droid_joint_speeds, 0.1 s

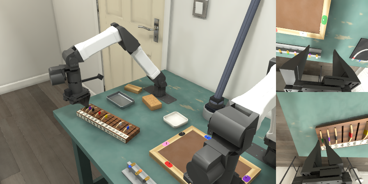R joints -11 37 72 70 90 -25, 441 -395 46, 1 0 -100, -23 97 0, 16. L joints 0 25 76 79 88 -3, 396 294 109, -2 -3 -100, 5 100 -3, 75. Camera 821 468 649, -54 -67 -51, -78 62 0

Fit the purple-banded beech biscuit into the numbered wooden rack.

[0.01, 0.00, -0.14, 0.15, 0.00, 0.00, 0.79, 0.00, 0.00, 0.00, 0.00, 0.00, 0.00, 0.00]
